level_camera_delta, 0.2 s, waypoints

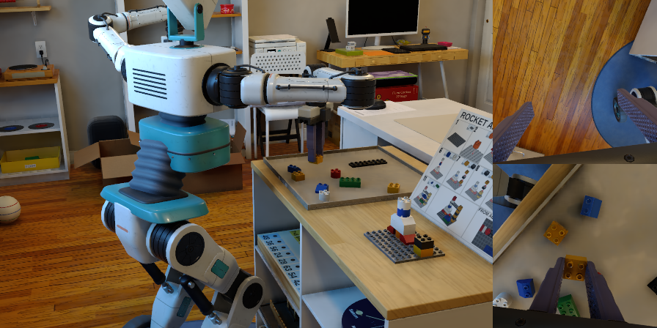R 203 560 1743, 1 100 0, 64 0 77, 31. L -282 403 2292, 0 100 0, 67 0 -74, 128. Base. Camera 640, -1 32 95, 100 3 0

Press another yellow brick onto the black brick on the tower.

R520487444500506500469 L500499500500500500500 B500500500
